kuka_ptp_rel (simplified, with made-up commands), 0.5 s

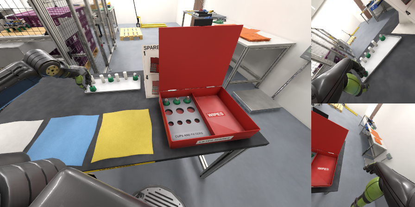R joints -12 132 42 78 119 -82 17, 453 -364 434, 0 0 -100, 100 0 0, 96, tips 15 -12 123, 21 106 124, 4 106 125, -13 107 122, -28 104 102. L joints 119 100 -106 114 62 -68 30, 414 523 136, 9 17 -98, -96 -25 -13, 22, tips 15 -28 125, 24 -65 126, 7 -65 125, -10 -40 66, -21 -39 60. Torso joints 364. Base. Head 20 46. Camera 96 28 484, 65 24 -72, 34 -94 0

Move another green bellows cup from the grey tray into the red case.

L: PTP_REL {A1 -5.35, A2 -9.81, A3 -2.98, A4 -23.41, A5 8.38, A6 13.73, A7 -12.37}
L: GRIP(21.8)
